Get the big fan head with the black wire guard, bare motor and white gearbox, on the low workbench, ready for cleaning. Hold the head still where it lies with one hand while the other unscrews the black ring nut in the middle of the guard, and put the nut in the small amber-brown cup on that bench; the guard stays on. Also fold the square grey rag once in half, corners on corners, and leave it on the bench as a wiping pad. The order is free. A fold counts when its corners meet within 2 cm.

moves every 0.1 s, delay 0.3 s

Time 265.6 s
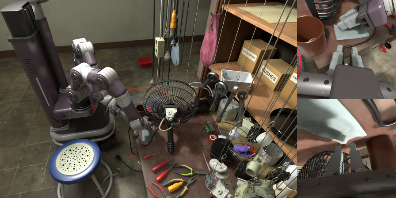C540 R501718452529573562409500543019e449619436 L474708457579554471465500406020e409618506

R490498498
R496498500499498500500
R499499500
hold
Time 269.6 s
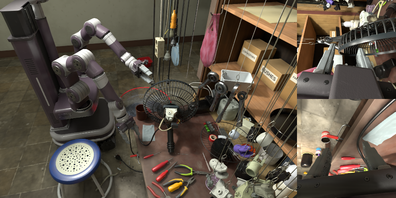C540 R478716422536588470570495571070e422607455 L505647477565515425505597523050e417598542

R487498505492518497500 L526496498
R488497507492517496500
R488494508491516494500
R490491509490515492500
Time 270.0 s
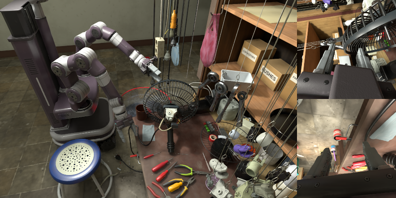C540 R473716423529584454586498550070e424607459 L521644476563516424514594532050e427604540

R492489510489513490500
R494487511489510488500
R496485511489507487500
R499483512489506486500
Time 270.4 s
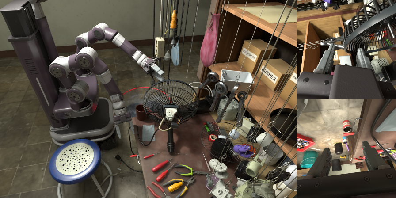C540 R468713427524574437595494530070e424609465 L521644476563516424514594532050e427604540

R501481514489504484500
R502481516491502483500
R504481518493500482500
R506482520495499482500
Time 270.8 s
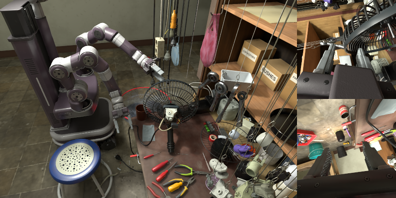C540 R467707432530557424595479522070e423611472 L521644476563516424514594532050e427604540

R507482521496497481500
R507485518498496484500
R504491510
hold
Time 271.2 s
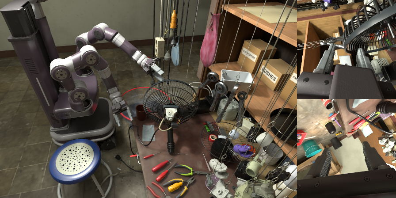C540 R469699440543540419587456525070e422612477 L521644476563516424514594532050e427604540

R500500500499500500500
hold
hold
R503492509501497492500e502497507 Le500501500
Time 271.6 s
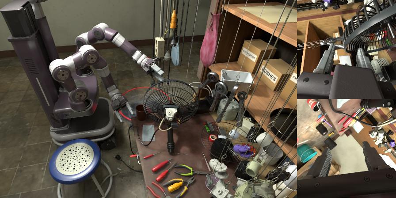C540 R470696444549534420581448528070e421613479 L521644476563516424514594532050e427604540

R508486519501494485500e503498513
R510484524502492482500e504498516 Le500500500
R511486525503492482500e505499516 Le500501500
R511487525505492483500e504498515 Le500502500
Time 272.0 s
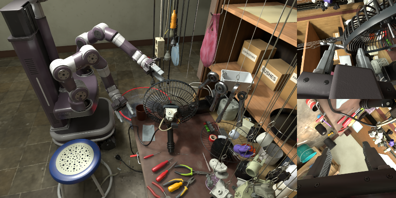C540 R472694446554530422576442530070e422612481 L521644476563516424514594532050e427604540

R511488525507491484500e503497514 Le500502500
R511489525509491485500
R511490526510491486500
R511491527511490488500
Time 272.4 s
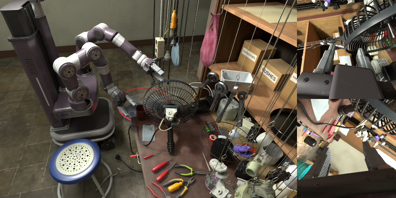C540 R476689457569519430555423533070e424611488 L521644476563516424514594532050e426605540

R512492526511490489500
R513493526512490489500
R514494526514490490500
R519494525514491490500
